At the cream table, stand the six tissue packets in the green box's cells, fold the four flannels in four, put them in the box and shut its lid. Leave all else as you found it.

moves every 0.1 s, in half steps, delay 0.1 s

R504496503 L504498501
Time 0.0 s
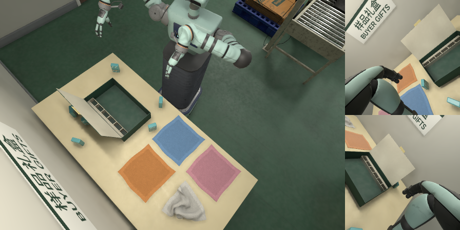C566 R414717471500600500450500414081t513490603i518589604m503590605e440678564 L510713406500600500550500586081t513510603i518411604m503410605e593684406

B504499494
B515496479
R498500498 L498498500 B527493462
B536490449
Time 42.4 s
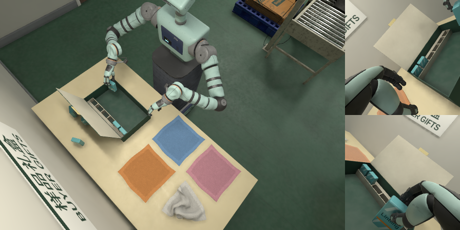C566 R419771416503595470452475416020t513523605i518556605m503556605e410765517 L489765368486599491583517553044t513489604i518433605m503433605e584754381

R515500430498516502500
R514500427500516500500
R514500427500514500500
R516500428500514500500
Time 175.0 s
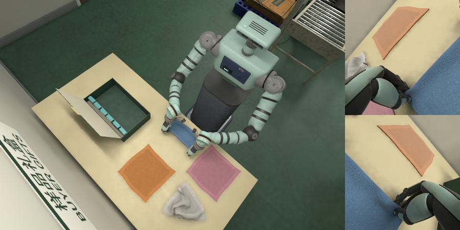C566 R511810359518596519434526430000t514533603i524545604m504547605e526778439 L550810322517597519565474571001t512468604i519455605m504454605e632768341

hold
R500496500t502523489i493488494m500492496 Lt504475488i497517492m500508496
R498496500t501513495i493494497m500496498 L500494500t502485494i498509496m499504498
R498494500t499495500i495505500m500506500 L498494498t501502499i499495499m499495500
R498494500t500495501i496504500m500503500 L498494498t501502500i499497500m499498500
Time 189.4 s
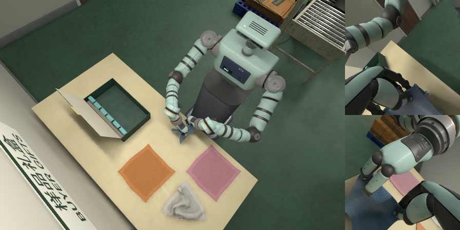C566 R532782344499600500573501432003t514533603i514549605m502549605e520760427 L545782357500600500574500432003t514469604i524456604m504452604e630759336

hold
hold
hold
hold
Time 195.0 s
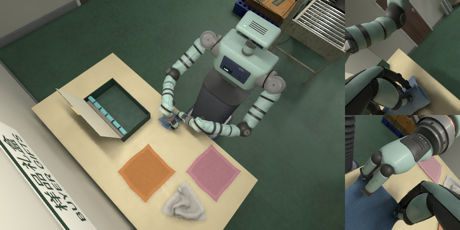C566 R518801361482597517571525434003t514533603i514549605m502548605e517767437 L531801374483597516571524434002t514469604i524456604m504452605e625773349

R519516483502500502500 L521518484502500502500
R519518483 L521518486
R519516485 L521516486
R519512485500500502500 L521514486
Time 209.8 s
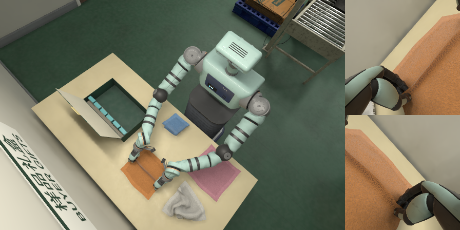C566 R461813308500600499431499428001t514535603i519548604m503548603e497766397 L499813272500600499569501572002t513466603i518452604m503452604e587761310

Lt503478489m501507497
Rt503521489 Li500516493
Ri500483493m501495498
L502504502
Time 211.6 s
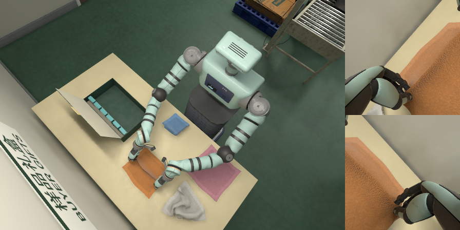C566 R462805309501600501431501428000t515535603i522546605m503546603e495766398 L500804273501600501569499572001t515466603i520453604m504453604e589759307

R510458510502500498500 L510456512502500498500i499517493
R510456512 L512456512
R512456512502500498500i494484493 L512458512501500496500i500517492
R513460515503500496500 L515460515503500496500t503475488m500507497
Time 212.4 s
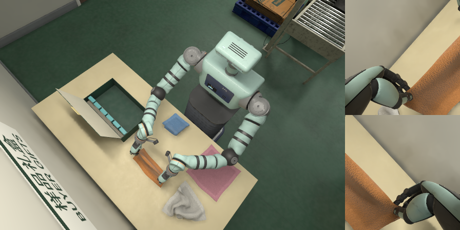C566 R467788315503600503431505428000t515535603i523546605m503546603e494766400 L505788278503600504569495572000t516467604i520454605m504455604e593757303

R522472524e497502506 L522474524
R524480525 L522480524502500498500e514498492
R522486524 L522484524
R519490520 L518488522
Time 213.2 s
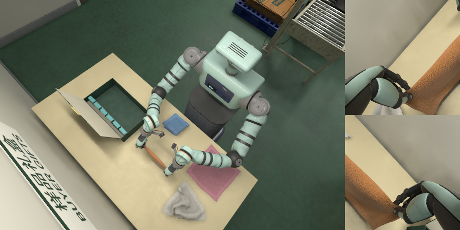C566 R474781323505600505431507428000t515535603i523546605m504546603e495770403 L513781286505600505569493572000t516466604i521453605m503458603e598758301

hold
hold
hold
hold
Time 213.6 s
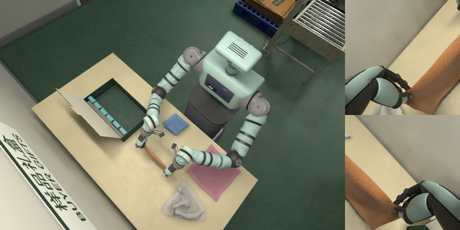C566 R474782323505600505431507428000t515535603i523546605m504546603e495770403 L513781286505600506569492572000t516466604i521453605m503458603e598758301

hold
hold
hold
hold
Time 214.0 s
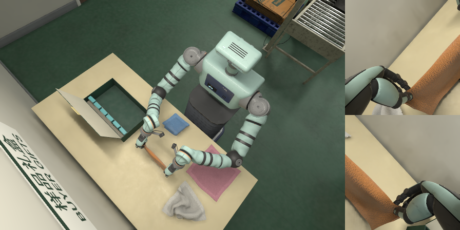C566 R474782323505600505431507428000t515535603i523546605m504546603e495770403 L513781286505600506569492572000t516466604i521453605m503458603e598758301

hold
Lt500474487
hold
hold
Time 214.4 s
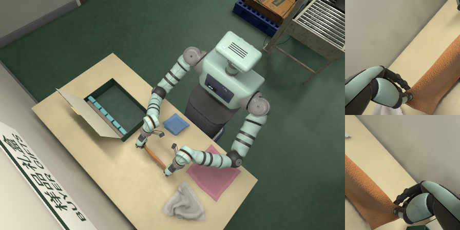C566 R474782323505600505431507428000t515535603i523546605m504546603e495770403 L513781286505600506569492572000t516466604i521453605m503458603e598758301

Li496518492
hold
hold
Li499520491
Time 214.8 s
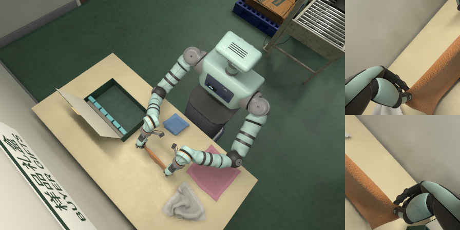C566 R474782323505600505431507428000t515535603i523546605m504546603e495770403 L513781286505600506569492572000t515466604i517452606m503458603e598758301

hold
Lm501505498
Lt501474487
hold
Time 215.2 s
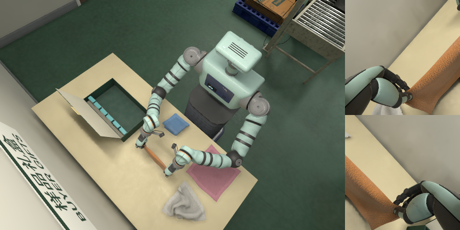C566 R474782323505600505431507428000t515535603i523546605m504546603e495770403 L513781286505600506569492572000t516466604i519453606m503458603e598758301

Lt500473486m501505497
hold
hold
Lm500506497
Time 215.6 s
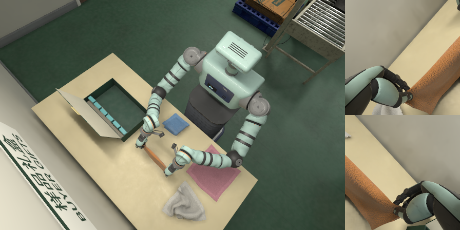C566 R474782323505600505431507428000t515535603i523546605m504546603e495770403 L513781286505600506569492572000t516466604i519453606m504458603e598758301

hold
hold
hold
hold
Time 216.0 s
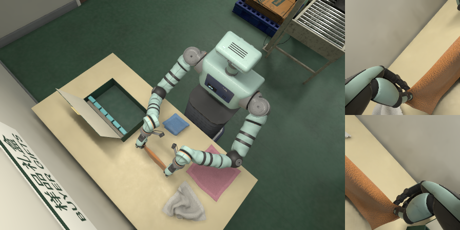C566 R474782323505600505431507428000t515535603i523546605m504546603e495770403 L513781286505600506569492572000t516466604i519453606m503459603e598758301

hold
hold
hold
hold
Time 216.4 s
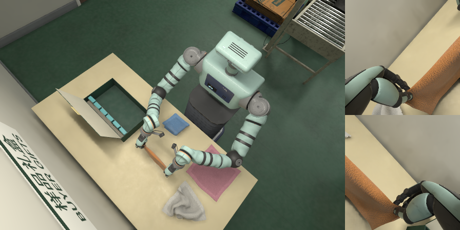C566 R474782323505600505431507428000t515535603i523546605m504546603e495770403 L513781286505600506569492572000t516466604i519453606m503459603e598758301

hold
hold
hold
hold
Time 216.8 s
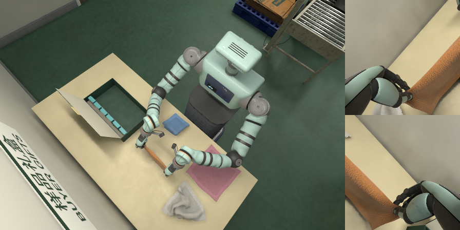C566 R474782323505600505431507428000t515535603i523546605m504546603e495770403 L513781286505600506569492572000t516466604i519453606m503459603e598758301

R505500505 L505498505
R509502508498500502500 L508502510498500502500
R512504512495500503500 L512506514495500503500
R515508517495500503500 L513508515495500505500
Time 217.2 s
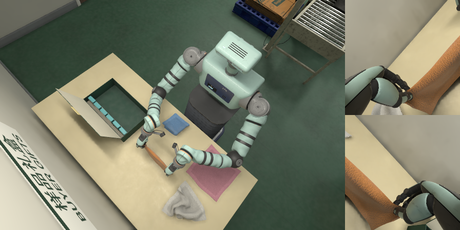C566 R475782324504600504431506428000t515535603i523546605m504546603e495771404 L514782288504600505569494572000t516466604i519453606m503459603e599759301

R517510517497498504500 L515508517
R515510517497498504500 L515508517497500504500
R515512517495500503500 L515512517495500503500
R515512517495500505500 L515512517495500505500
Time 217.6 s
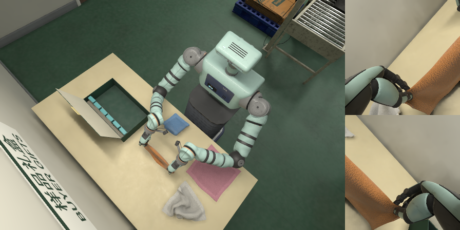C566 R478785327501600501431502428000t515535603i523546605m504546603e496775408 L517785291501600502569498572000t516466604i519453606m503459603e603763301

R515514519495500505500 L517514517495500505500
R517516519495500503500 L517516517495500503500
R517516517495500503500 L517518519495500503500
R517518517495500505500 L517518519495500505500
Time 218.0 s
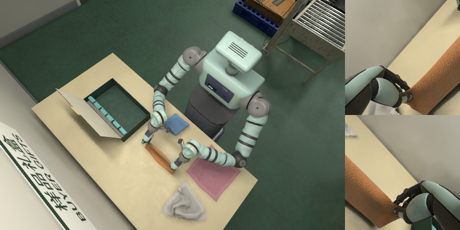C566 R482789330498600497431496428000t515535603i523546605m504546603e497780414 L520789294498600498569503572000t516466604i520453606m503459603e608767302

R517520519495500505500 L515518517495500505500
R515518519497500504500 L515518517495500503500
R515516517495500503500 L517516519495500503500
R517518517495500505500 L517516517495500505500
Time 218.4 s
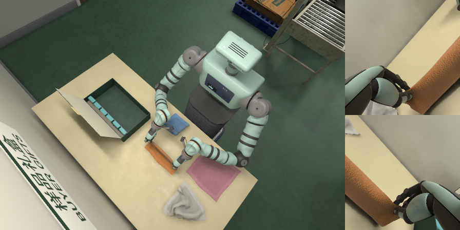C566 R485794334494600494431492428000t515535603i523546605m504546603e499784420 L523794298494600494569508572000t516466604i520453606m503459603e613771304

R517518519495500505500 L517518517495500505500
R517516519495500503500 L517518519495500505500
R515518517495500503500 L515518519495500503500
R515518517495500505500 L515518517495500503500
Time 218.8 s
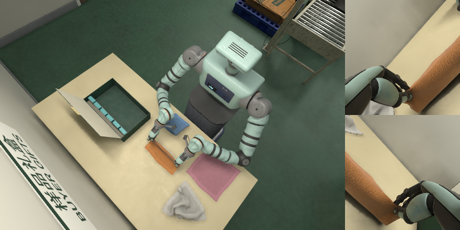C566 R488798338491599490431486429000t515535603i523546605m504546604e501788426 L527798301490599490569514571000t516466604i520453606m503459603e618775306

R515518519495500505500e499508528 L517518517495500505500
R517518519495500505500e499506526 L517518517495500505500
R517518517495500505500 L515516517495500505500
R515518517495500503500 L515516519
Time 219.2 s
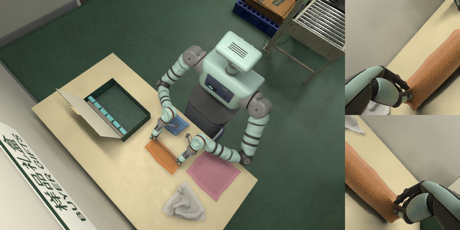C566 R491803341487598486432481429000t515535603i523546605m504546604e502790432 L530803305487598486568519571000t516465604i520452606m503459603e622779308

R515516517497500504500 L515516517497500504500
R513512515497500504500 L513514515495500503500
R512512514 L513512515495500503500e514504503
R512510514498500502500 L512510514
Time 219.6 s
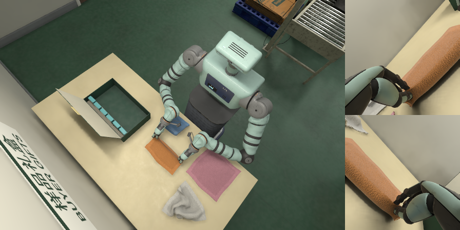C566 R494807344484597484433477430000t515535603i523546605m504546604e504792437 L533807308484597484567523570000t516465604i520452606m503459603e626781310

R512510512497500504500 L510510512500500502500
R510510510 L510510510498500502500
R508506510498500502500 L510506510
R507504507 L507504507
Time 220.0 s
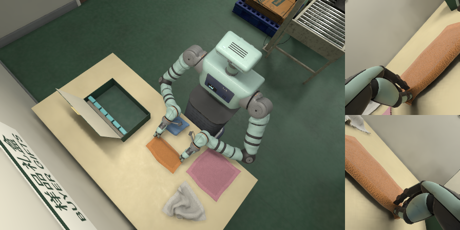C566 R496809347483597482433475430000t515536603i523546605m504546604e505793441 L535809310483597482567525570000t516465604i520452606m503459603e629783311

R503502505i493484492
hold
L502498500500500502500
hold
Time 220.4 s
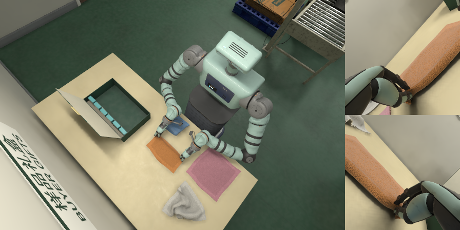C566 R497810347482597482433475430000t514536603i522546605m504546604e505793442 L536810311482597482567525570000t516465604i520452606m503459603e630783312

L502498502500500500500
L500498502
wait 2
Rt501518491i495486493m500495498 Lt499479489i497517492m501503498
R504496503t500507497i496493497m500499500 L504496503t498490496i498509496m501499500
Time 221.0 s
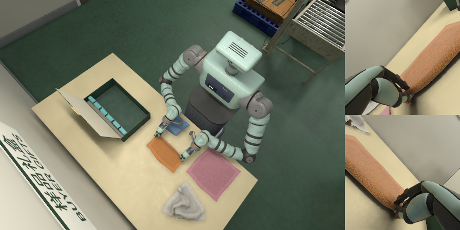C566 R497810347482597482433475430000t514536603i522546605m504546604e505793442 L536810311482597482567525570000t516465604i520452606m503459603e630783312

Rt499491501i495506500m500507501 Lt497506500i499497499m500490502
R503494505t498494501i495504500m500503501 L503494505i500498499m500494502
R505494507t499488502i497508500m500508501 L505494507t496510501i499496499m500489502
R507492507t500494501i498504500m500503501 L507492507t497506501i499499500
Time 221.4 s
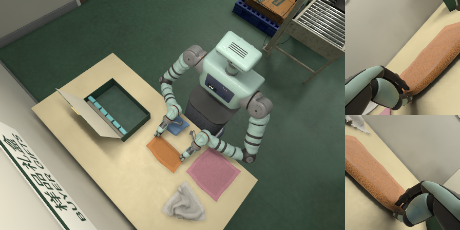C566 R497810348482597482433475430008t513530604i518550605m503551605e506794442 L536809312482597482567525570006t514469604i518449605m504452605e630783312

R505488505500494498500t500492500i499507500m500507500 L507486505500504498500t499507501i499494500m500488501
R503482505502488498500t500499500i500501500m500501500 L503480505503510496500t500501500i500498500m500498500
R502472502505482497500t500494500i501506500m500506500 L501472504505516497500t500506500i500494500m500496500
R500466500507476495500t500498500i501502500m500502500e460472498 L501468504505522495500t500501500i500499500m500502500
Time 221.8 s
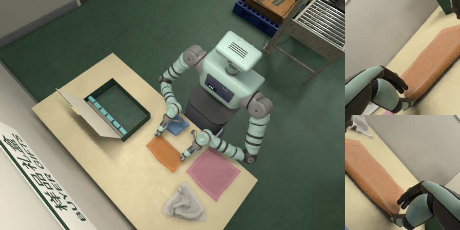C566 R498807349484597482437476426020t512523604i517556605m503556605e504793443 L537807313483597484571523567019t512475605i518445605m504443606e631782311

R497472493507470495500t500493500i500507500m500507500e452466497 L499472506503526493500t500506500i500494500m500495500
R494482487507470497500t500499500i500501500m500501500e454466495 L495482507503528494500t500501500i500499500m500500499
R493488484506470499500t500494500i500506500m500506500 L491488506503530494500t500506500i500495500m500494500
R491490482504470499500t500498500i500501500m500501500 L491488504503530494500t500501500i501500500m500499500
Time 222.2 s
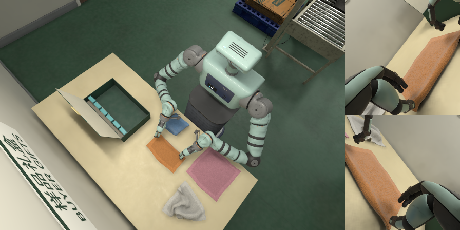C566 R498802346491598485455482413030t512518604i518561605m503561605e495787443 L536802314485598490584518551026t512479605i518441605m504441605e632776305

R491490482505470497500t500494500i500506500m500506500 L491490504503528494500t500506500i500495500m500494500
R491490482507470497500t500498500i500501500m500501500 L491490506503528496500t501501500i500499500m499500500
R491490482504470499500t500496500i500504500m500504500 L490490508503530496500t501506500i500494500m500495500
R491490482504470499500t500499500i500501500m500501500 L491490506503530494500t500501500i500499500m500499500
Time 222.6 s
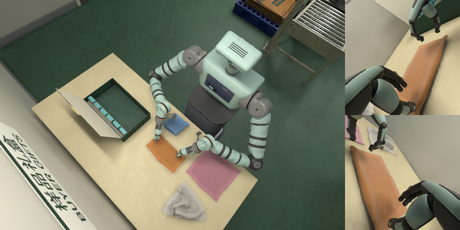C566 R495801342495599487476487404038t512514604i518565605m503565605e487779441 L534800315487599495594514532033t513483605i518438605m503438605e631769300

R491490482506470499500t500497500i500502500m500502500 L489490506501530494500t500505500i500496500m500495500e488466479
R491490482507472497500t501499500 L489492506501530494500t500501500i499500500m500499500e487466481
R492490480505472497500t501498500m500501500 L491492506503528494500t500503500i500497500m500497500
R494490480504470499500i500501500 L490490508503528496500
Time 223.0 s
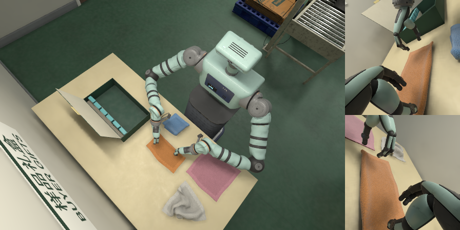C566 R493799338499600491498491400042t513512604i518567605m503567605e482772437 L531799316491600498599509509040t513487605i517435605m503434605e629762296

R498494479504470501500t500499500 L488494510501530496500
R505496474504470501500 L486496510501530496500
R511500472502470500500 L482498511501530496500
R514500470502470500500 L481502513498530498500
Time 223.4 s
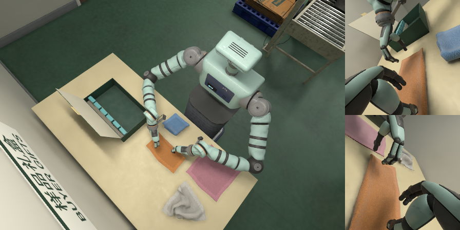C566 R494799332501600495524495403043t513511604i518567605m503567605e480767428 L528799318495600501599505484043t513488605i518433605m503432605e623756293

R516500470502470500500 L481502515498530498500
R516502470502470502500 L481500515500530498500
R516502470504470503500 L481500515500530498500
R516500470504470501500 L481500515498530498500
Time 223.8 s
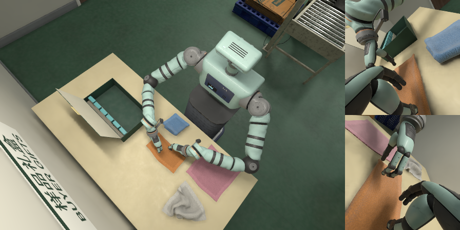C566 R496800325501600497543497410043t513511604i518567605m503567605e481765421 L524800321496600502593504464043t513488605i518433605m503432605e618755293

R514502468502470500500 L481502515498530498500
R514502468502470502500 L481502515498530498500
R515502472502472502500 L481504515498528498500
R517504475502474502500 L483506513498526498500
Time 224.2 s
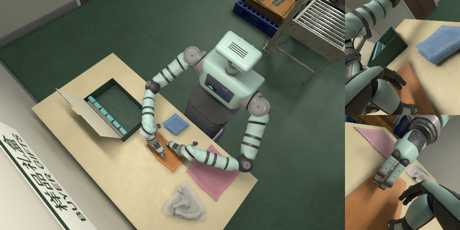C566 R499801318501600499563499422043t513511604i518567605m503567605e485762409 L519801324499600501582502443043t513488605i518433605m503432605e610755295

R516510479502482502500 L487510514498520498500
R515518487500488500500 L490516512498512500500
R512518492500494500500 L492518509500508500500
R509514496500498502500 L495514507
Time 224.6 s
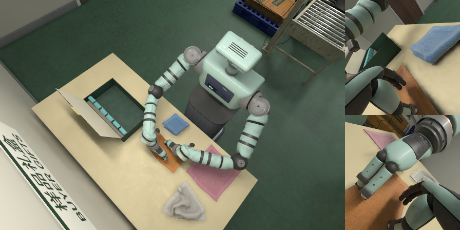C566 R502805314501600500573500431043t513511604i518567605m503567605e490761400 L516804326500600500574500433043t513488605i518433605m503432605e604756298

R505506497500498502500 L499508504
R502500500
hold
hold
R502500502 L500500502
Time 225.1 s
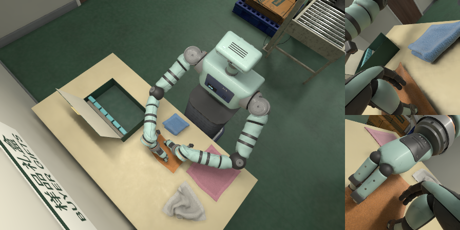C566 R503807313500600501573500432043t513511604i518567605m503567605e492761399 L516806327500600501574500432043t513488605i518433605m503432605e603758299

R502502502 L500502502
R502506502 L502506502
R502510502 L504510501
R502508502 L504510501
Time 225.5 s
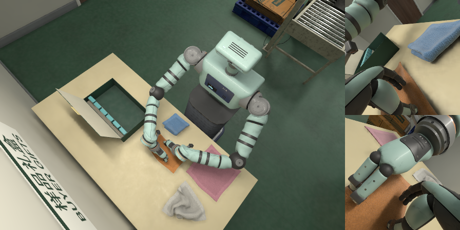C566 R503808313500600501573500432043t513511604i518567605m503567605e492762399 L515807327500600501574500432043t513488605i518433605m503432605e603758299

R502504500 L502506500
hold
R502498502
hold
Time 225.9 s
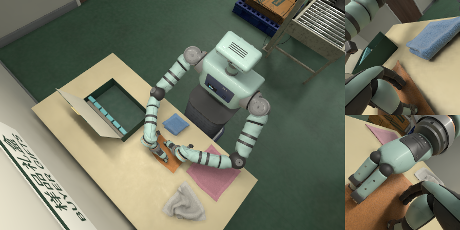C566 R503810313500600501573500432043t513511604i518567605m503567605e493762398 L516809327500600501574500432043t513488605i518433605m503432605e603759300

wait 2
R502498502 L502500502
R502502502 L502502502
R502504502 L502504502
R502502502 L502504502
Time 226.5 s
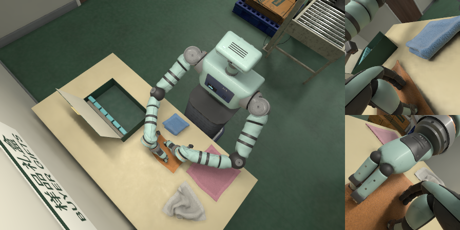C566 R503811313500600501573500432043t513511604i518567605m503567605e493763398 L516810327500600501574500432043t513488605i518433605m503432605e603760300

R502500502 L502502502
R502500502t500502500i500498500m500498500 Lt500498500i500502500m500502500
Rt500506500i500497500 L500500502t500495500i500503500
R500500502t500511499i500493500m500496500 L500502502t501490499i500505500m500503500
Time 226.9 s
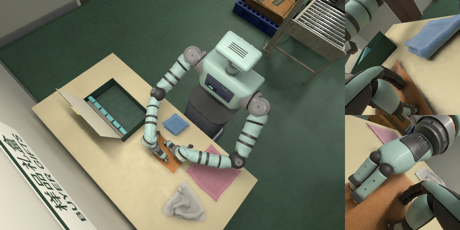C566 R503811313500600500573500432042t513512604i518567605m503566605e493763398 L516811327500600501574500432042t513488605i518433605m503433605e603760300

R500502502t501514498i500491499m500495499 Lt501490498i500506499m500503499
Rt500510498i500493499 L502500500t500493499m500503500
Rt500504500m500497500 L502502500t500497500i500503500m500503500
Rt499500500i500499500m500498500 Lt500501500i500501500
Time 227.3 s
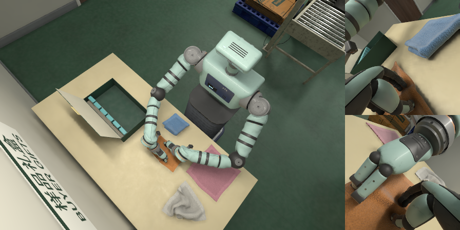C566 R503812313500600500573500432024t514524603i518559604m503561604e493763398 L516811327500600501574500432029t513479604i518439605m503436605e603760300

R502500502t499498501
Rm500499500 L502502500t500501500
R500502502t500497501i500501501m500500501 Lt500501500
Rt500495501i500503501m500502501 Lt500503500i500499500m501500500
Rt499493501i500504501m500503501 L502502500t500505501i500498501m500499500
Rt499493500i500505500m500503500
Rt499493500m500503500 Lt500504501
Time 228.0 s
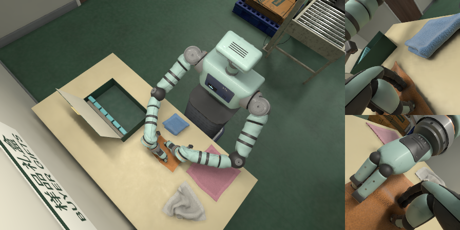C566 R503812313500600500573500432027t513520604i518560605m503561605e493763398 L516812327500600501574501432031t513481604i518438605m504437605e603761300

Ri500504500m500503500 L502504502i500498500
Rt500495500 Lt500503501
Rt500500501i500500501m500499501 L502502500t500499500i500501500m500502501
Rt500506500i500497500m500498500 Lt501496499i500503499m500501500
Rt501515498i499492499m500495499 Lt501490498i500507499m500502500
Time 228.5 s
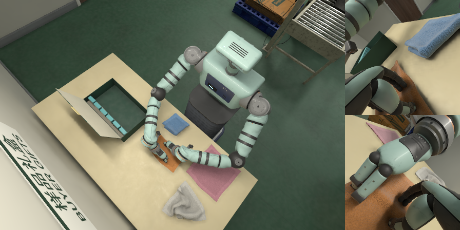C566 R503812313500600500573500432035t513515604i518563605m503563605e494763398 L516812327500600501574501432034t512484605i518438605m503437605e603761300

Rt502522495i499487497m500493498 Lt501487497i500509498m500504499
Rt502520494i499487497m500492498 Lt501486497i500509498m500504499
Rt501513496m500494499 Lt502482495i499512497m500507498
Rt500507498 L502502502t502483494i499512496m500507498
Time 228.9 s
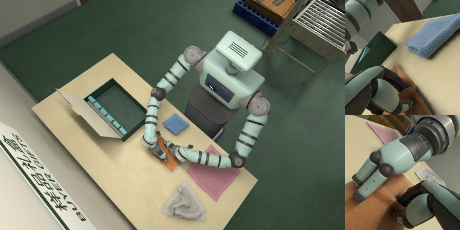C566 R503812313500600500573500432012t514531602i517554604m503557604e494763398 L516812327500600501574501432019t512474602i518445604m503440604e603761300

Ri500494499 L502502502t503484494i499512497m500507499
Rt500505499m500497500 L502502502t503487496i500509498
Rt499502500i500496500 Lt502490497i500507499m501504500
Rt499503499i500495499 Lt502491498
Rt500506498i500494498m500496499 Lt502492498i500506499
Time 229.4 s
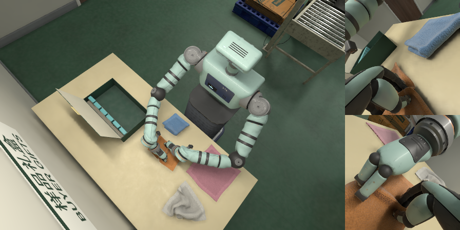C566 R503812313500600500573500432011t514530603i517553605m503554604e494763398 L516812327500600501574501432009t512469603i517450604m504445604e603761300

Rt500509497i500492498 Lt502490497i500507498m500504500
Rt501516494i500487496m501493498 Lt503486495i500510497m500506499
R500502502t501519492i500486495m501493498 Lt503483493i499512496m500507498
Rt501521491i500485494m501493497 Lt504479491i499514495m500508498
Ri499484494m500493498 Lt504478490i499515494m500508497
Rt501521491 Lm500508498
Rt501521490m500492497 Lt504477489m500509497
